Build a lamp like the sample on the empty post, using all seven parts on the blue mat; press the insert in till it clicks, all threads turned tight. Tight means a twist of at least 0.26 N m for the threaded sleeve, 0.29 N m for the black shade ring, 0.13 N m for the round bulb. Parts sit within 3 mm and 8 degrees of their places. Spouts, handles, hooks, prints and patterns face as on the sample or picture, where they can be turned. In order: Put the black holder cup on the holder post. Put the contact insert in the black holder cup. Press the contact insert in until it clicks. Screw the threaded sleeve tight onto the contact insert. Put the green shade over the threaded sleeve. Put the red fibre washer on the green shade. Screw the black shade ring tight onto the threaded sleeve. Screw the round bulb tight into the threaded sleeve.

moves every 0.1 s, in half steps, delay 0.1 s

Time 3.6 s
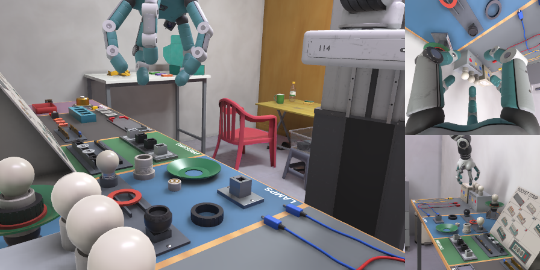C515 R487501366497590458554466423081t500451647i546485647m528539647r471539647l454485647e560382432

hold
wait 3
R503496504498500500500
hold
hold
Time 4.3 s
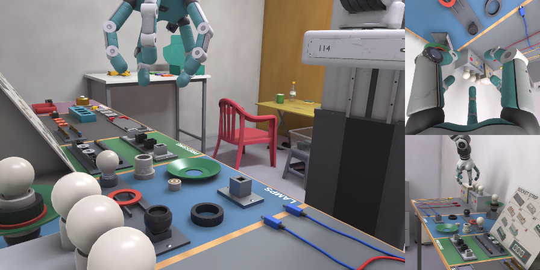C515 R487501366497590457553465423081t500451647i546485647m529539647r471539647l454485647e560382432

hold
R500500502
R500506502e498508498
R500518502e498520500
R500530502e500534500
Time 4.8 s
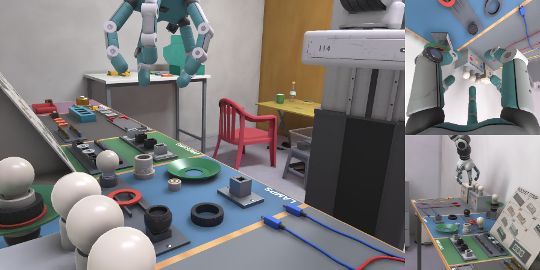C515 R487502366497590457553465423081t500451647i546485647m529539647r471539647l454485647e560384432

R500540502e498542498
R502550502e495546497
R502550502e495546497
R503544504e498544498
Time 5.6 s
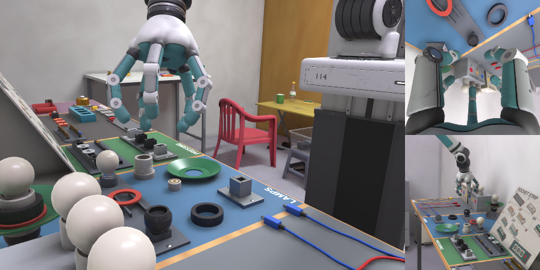C515 R487521366497590456553465423081t500451647i546485647m529539647r471539647l454485647e559402432

R502540502e500544498
R500538502e500542500
R500538502e498542498
R500538502e500540500
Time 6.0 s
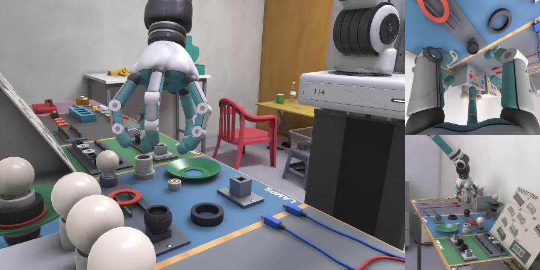C515 R487530366497590457553465423081t500451647i546485647m529539647r471539647l454485647e559411432

R502538502e500542500
R502538502e500542500
R500534502e502540500
R500524502e504536501
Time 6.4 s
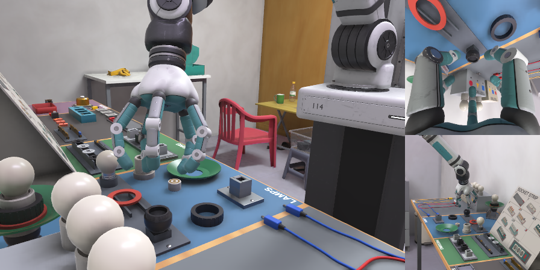C515 R487538366497590457553465423081t500451647i546485647m529539647r471539647l454485647e559420432

R500510502e504522501
hold
R500498502500500500500
hold
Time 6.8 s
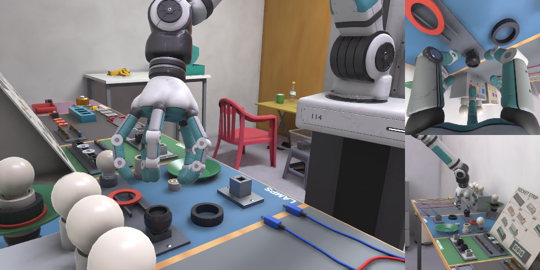C515 R487541366497590457553465423081t500451647i546485647m529539647r471539647l454485647e560423432

hold
R499508496500492500500t500501500i499500500m500499500r501499500l501500500
R498518490500484500500t500504500i496501500m497496500r503497500l504501500
R497530484500478500500t500505500i495502500r503496500l505502500
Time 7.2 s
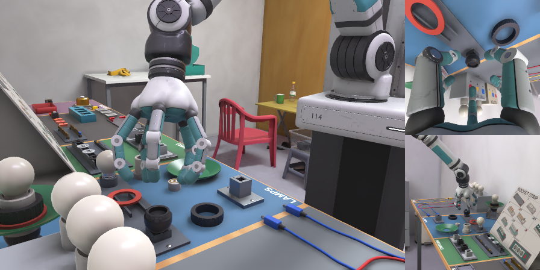C515 R487542365498590457556465425081t500452647i546485647m529539647r472539647l454485647e558424431

R497538482500476500500t500505500m497496500r503496500
R499542480500480500500t500505500i495502500m497496500r503496500l505502500
R501540482498488500500t500505500i495501500m497496500r503496500l505501500
R502530486t500505500i495501500m497496500r503496500l505501500
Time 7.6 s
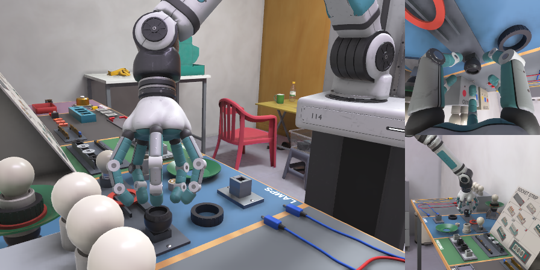C515 R486550361505590457567465435069t500458647i541487647m525534647r475534647l459487647e551430426

R503522491t500505500i495501500m497496500r503496500l505501500
R501510496500500500500t500505500i495502500m497496500r503496500l505502500
Rt500505500i495502500m497496500r503496500l505502500
Rt500505500i495502500m497496500r503496500l505502500
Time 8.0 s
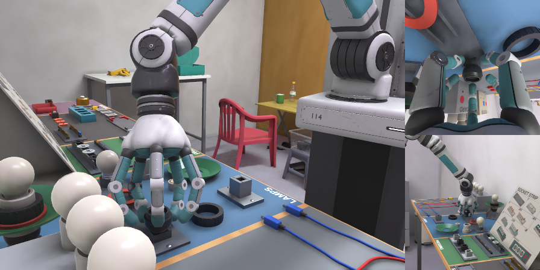C515 R486554359506590457568465435057t500464647i535488647m522529647r479530647l465488647e550432425

Rt500505500i495502500m497496500r503496500l505502500
Rt500505500i495502500m497496500r503496500l505502500
Rt500505500i495502500m497496500r503496500l505502500
Rt500505500i495501500m497496500r503496500l505501500
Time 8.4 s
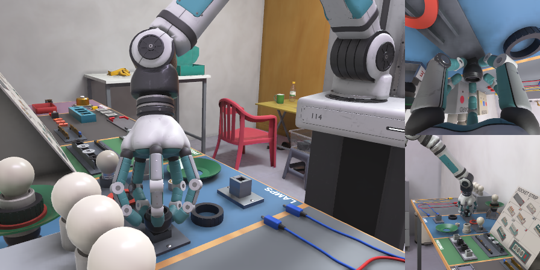C515 R486554359506590457568465435044t500471647i529491647m518524647r482525647l471491647e550432425

Rt500505500i495501500m497496500r503496500l505501500
Rt500503500i495501500m497496500r503495500l505501500
Rt500503498i496501498m497496498r503496498l504501498
Rt500509496i488504494m492489494r508489494l512504494
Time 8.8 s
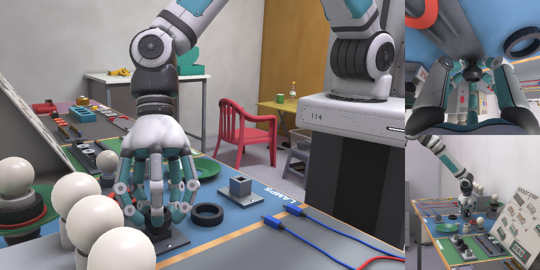C515 R486554359506590457568465435039t500473647i526492647m517523648r484522648l474491647e550432425

Rt500515493i480507489m487482489r513483489l520507489
Rt500517492i478507488m486481488r514481488l522508488
Rt500516492m486481488
R502496502
R502484502r513482488
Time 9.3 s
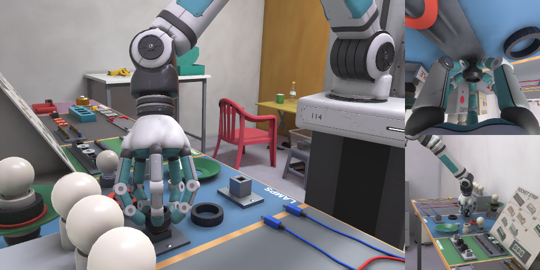C515 R486554359506590457568465435036t500475646i524492646m516522647r485521646l476492646e550432425

R503466504
R513442516
R527426530
R544426545500498500500
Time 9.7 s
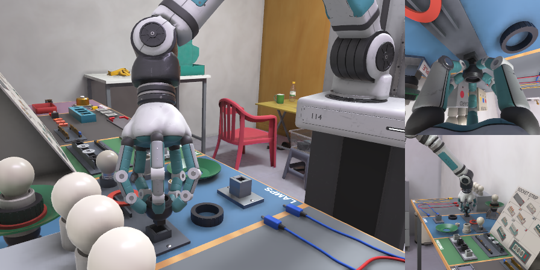C515 R488546361506590457568465435036t500475646i524492646m516521647r485521646l476492646e556425429

R558440557
R566460566
R571478571
R572492575
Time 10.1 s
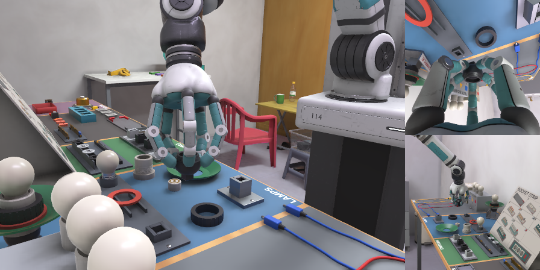C515 R501535373506590457568465436036t500475646i524492646m516521647r485521646l476492646e571416439

R572500575502500500500
R569510571
R564518564
R547520547
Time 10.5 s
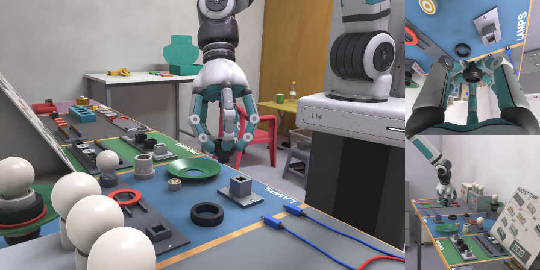C515 R516536388505590457568465435036t500475646i524492646m516521647r485521646l476492646e583412447

R527518528
R510510512
hold
Rm485481487l521506488
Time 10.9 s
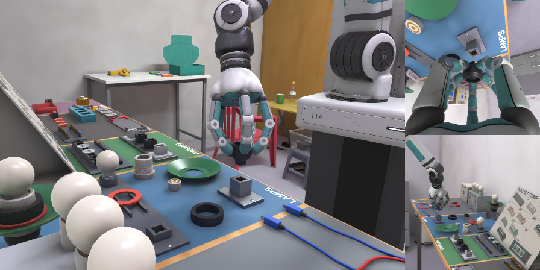C515 R521539394506590457568465435036t500475646i524492646m516521647r485521646l476492646e584411448

hold
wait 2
R500500500
hold
hold
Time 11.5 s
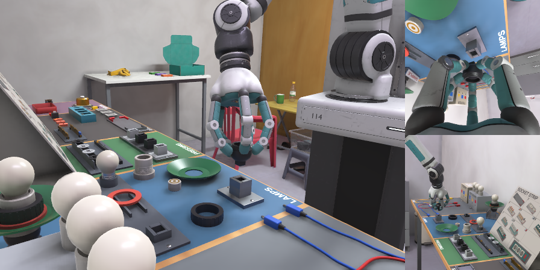C515 R521539393506590457568465435036t500475646i524492646m516521646r485521646l476492646e584411448

hold
R502514502
R503528504502498500500r514483489l520507489
R503532504
R502526502500498500500
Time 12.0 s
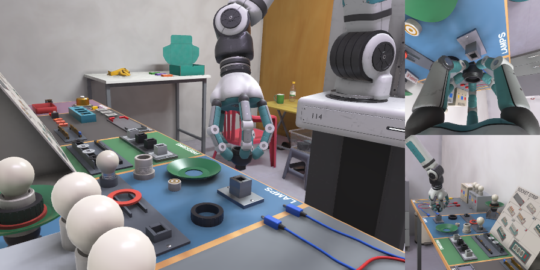C515 R521544394506591458569466436036t500475646i524492646m516521646r485521646l476492646e581412446

R502518502
R502514502
R500514502
R500516502
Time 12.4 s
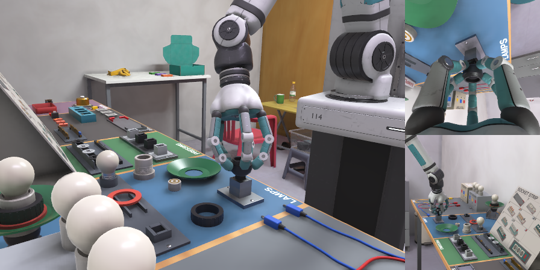C515 R521547394507591458569465436036t500475646i524492646m516522646r485521646l476492646e578413445

R500514500
hold
hold
Rt500508496i489504495m492490494r507491495l511503495
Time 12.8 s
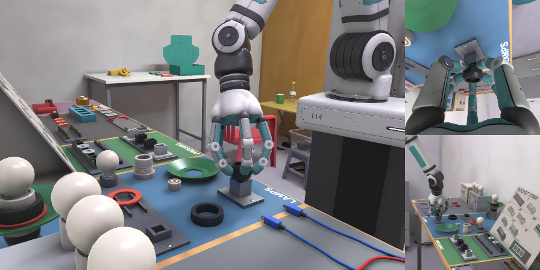C515 R521549394507591458569466436040t500474647i526492647m517523647r484523647l474492647e576413444

R500498502t500501500i499500500m500499500r500499500l501500500
Rt500499500i501500500m500501500r500501500l499500500
R500498500m500499500r501500500
R500498500i499500499m499499499l501500499
hold
R500494502t500502499
R500490502r501498499
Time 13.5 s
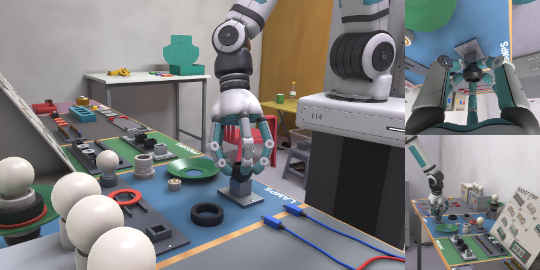C515 R521549394507591458569465436040t500473646i526492646m517523647r484523647l474491646e577413445

R498478502i498501500m498498500l502501500
R496468501502506498500i497501500
R486466502511524492500t500502500r502498499l503501500
R476468504518542487500i497501499m498497499l503501499
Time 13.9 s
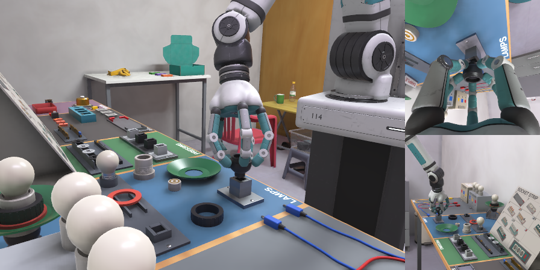C515 R519542394505592462559467427040t500474647i526492647m517523647r484523647l474492647e581412446

R468472503522554484500t500503500r502497499
R462480504524558484500t500503498m498497498
R456488505526562485500t500503498i497501498l503501498
R452496506526564487500r503497498
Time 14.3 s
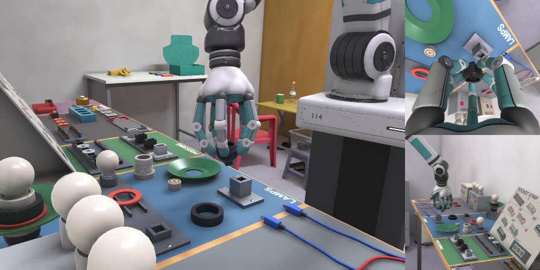C515 R512539395503597475525475406039t500474646i526492647m517523647r484523647l474492647e580412444

R452502504527566489500i496501498m497497498l504502498
R452506504527568491500t500503499r503496498
R452512506527570493500m497496498
R452522506528572495500
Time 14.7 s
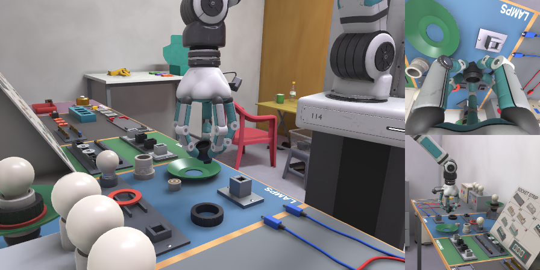C515 R501541396502600494475495403039t500474646i526492646m517523647r484522646l474492646e571416438

R452530506530574499500
R452536506531574503500t500504499
R456538503532574507500r503496498l505501498
R466534504526560508500
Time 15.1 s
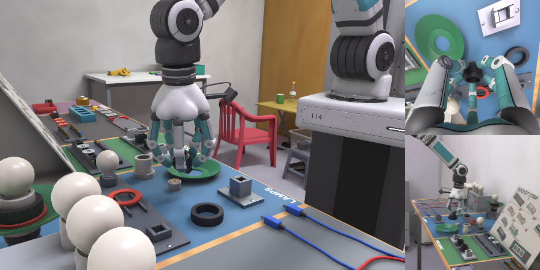C515 R491548398504599515429514431039t500474646i526492646m517523647r484522646l474492646e558424429

R478524504519540507500i495502498m496496498r504495498
R490510504511522504500
R498502502t500504498m496495498l505502498
hold
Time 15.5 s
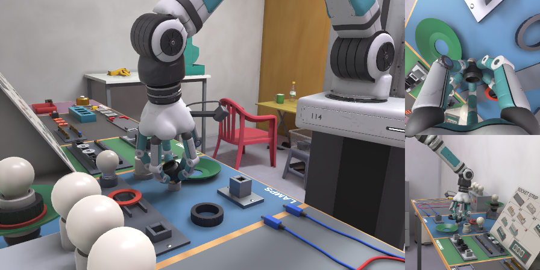C515 R488552398505597524416517448038t500474646i526492646m517523647r484522646l474492646e554428426

hold
R502482500t500502499i497501499m497496498r503496498l503501499
R504464501496496499500t500507498i491503497m494491496r506491496l509503497
R516446501485472496500t500512494i483505492m489485491r511485491l516505492
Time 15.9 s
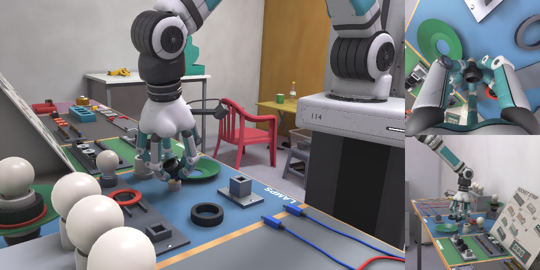C515 R488548398505597523417517447038t500474646i525492646m517522647r484522646l475492646e556427427

R531438501475446494500t500516492i478507488m486481488r514481488l522507488
R542442499469432495500
R546456498467428497500
R550470498469426499500l520507489
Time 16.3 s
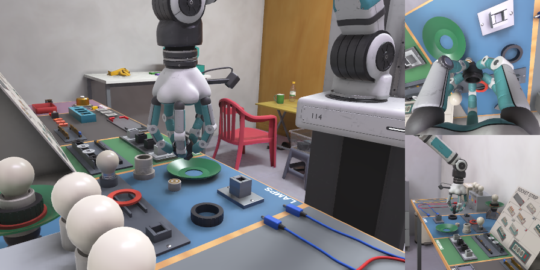C515 R496537397502600503450504413036t500475646i524492646m516522646r484521646l476492646e569417436

R552480497470426503500
R552488497470428505500
R550494498473432509500
R548500498473434511500
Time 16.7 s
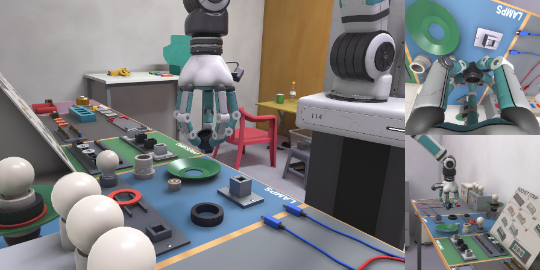C515 R507534396501599483500483401036t500475646i524492646m516522646r484521646l476492646e580413444

R548502498474434513500
R544508499476436514500
R542514497476438516500
R536518498476442516500
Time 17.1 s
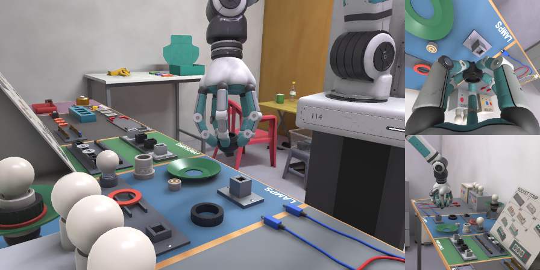C515 R517536394503594466547469417036t500475646i524492646m516522646r484521646l476492646e585411447

R528516499480454514500
R518514501486468511500
R509508503493482505500
hold
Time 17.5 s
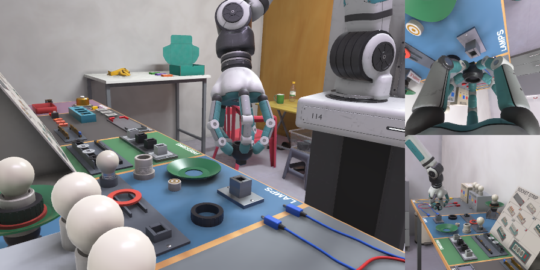C515 R521539394506590457568465435036t500475646i524492646m516522646r484521646l476492646e585411448

hold
R502500500
R502512500
R500526502502498500500
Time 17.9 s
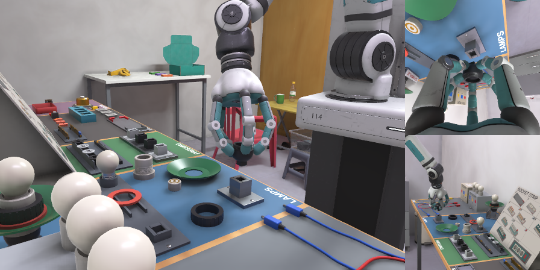C515 R522540394506590457568465436036t500475646i524492646m516522646r484521646l476492646e584411447

R500530502
R500526502502498500500
R500520502
R500516502
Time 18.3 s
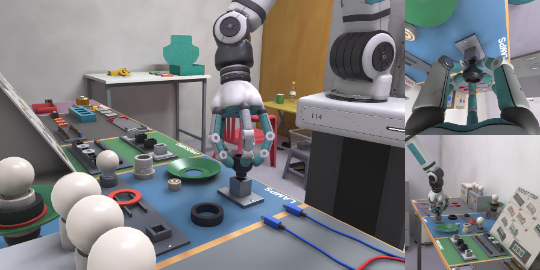C515 R521546394507591459569466436036t500475646i524492646m516522646r484521646l476492646e579413445

R500514502
R500514502i480507489m485483489r514482489
R500510502
hold
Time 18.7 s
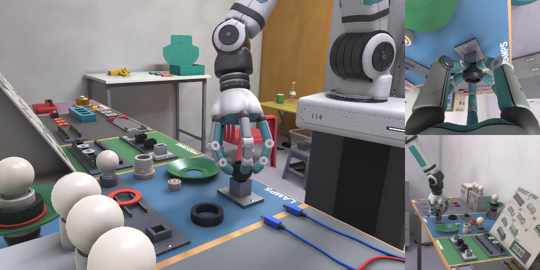C515 R521549394507591459569466436036t500476646i524493646m516522646r484521646l476492646e576413444

hold
Rt500511495i484505492m489486492r511487492l516505492
R500496500t500504499i495502498m496495498r504495498l506502498
Rt500499500i501500500m500501500r500501500l499500500
hold
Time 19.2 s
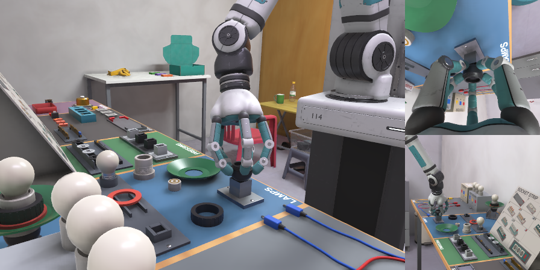C515 R521549394507591459569466436038t500474646i525492646m516523647r484522647l475492646e577413444

Rm500501500r500501500
Rt500499499i500500499r500500499l500500499
R500494502t500497500i502499500m501502500r498502500l498499500
R500490502t500493500i505498500m503504500r497504500l494498500
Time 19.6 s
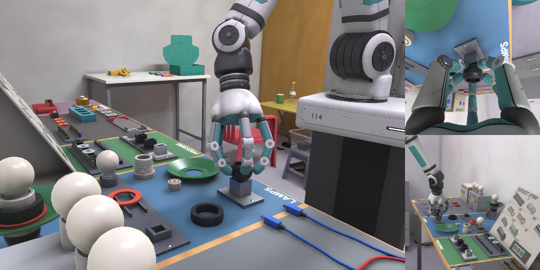C515 R521549394507591459569466436042t500473646i527492646m517524647r483524646l473491646e577413444

R500478502i506498500m503504499r497505500
R496468503502504498500i504498500m502502499r498502500l496499500
R486466502509522492500m501500500
R476468502518544487500
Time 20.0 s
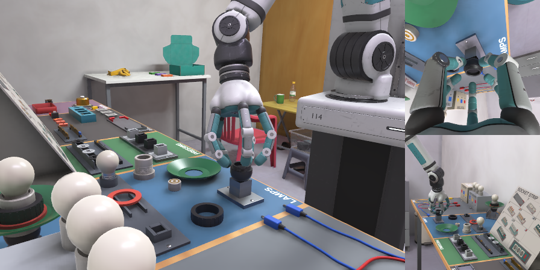C515 R520543394506592461564466431051t500467646i532490646m520527646r480527646l468490646e581412446

R468472503522554484500
R462480504524558486500
R458490505524562486500
R454496506524564488500
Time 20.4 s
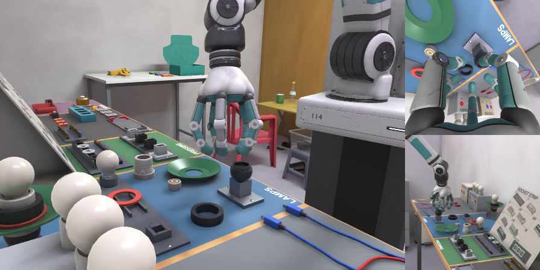C515 R512539395503597475525475406051t500467646i532489646m520527647r480527646l468490646e580412444

R452500506527566489500
R450504504527568491500
R450514504527570493500
R452522506528572495500
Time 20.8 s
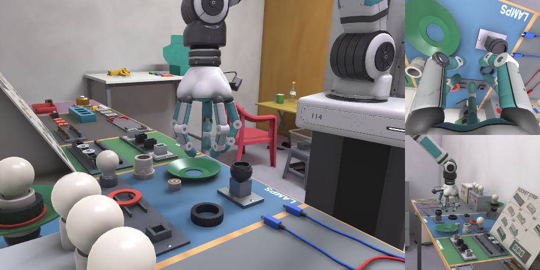C515 R502541396502600494476494403051t500467646i532489646m520527647r480527646l468490646e571416439

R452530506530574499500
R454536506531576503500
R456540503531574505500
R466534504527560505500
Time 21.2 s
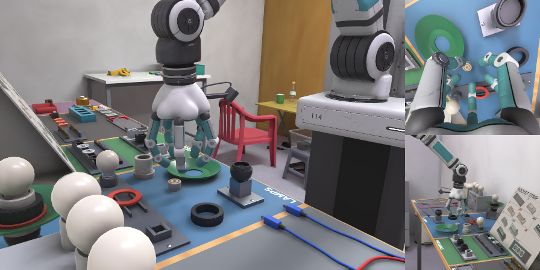C515 R491548398504599515429514431051t500467646i532489646m520527647r480527646l468490646e558424430

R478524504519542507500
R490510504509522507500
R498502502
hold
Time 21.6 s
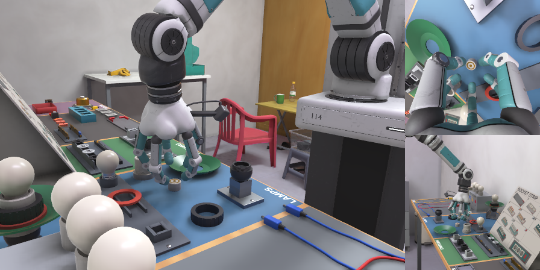C515 R488552399505597523416517448051t500467646i532489646m520527647r480527646l468490646e554428426

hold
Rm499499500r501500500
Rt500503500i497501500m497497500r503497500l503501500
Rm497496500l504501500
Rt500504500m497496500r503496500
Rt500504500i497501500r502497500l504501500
